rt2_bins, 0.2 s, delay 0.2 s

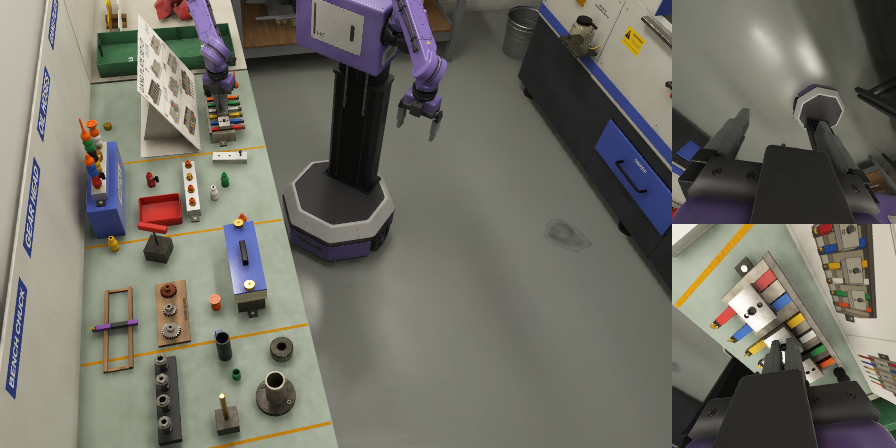R 468 -236 75, 0 0 -100, 32 -95 0, 9. L 380 431 245, 0 0 -100, 0 -100 0, 94. Base. Camera 1646 858 1351, -57 -30 -76, -52 85 6

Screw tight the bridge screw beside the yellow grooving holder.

0 128 128 128 128 128 35 255 128 128 128 128 128 128 0 128 128 128
